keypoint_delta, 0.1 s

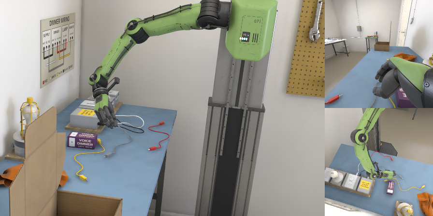R -151 598 1646, 53 82 -23, -23 -12 -97, 22, tips 15 28 124, 23 65 126, 7 65 126, -10 40 66. Base. Camera 701, 3 30 95, 100 -9 0

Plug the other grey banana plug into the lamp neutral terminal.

R500500502499500494501501503t500500500i500499500m500500500r500500500 B505500528
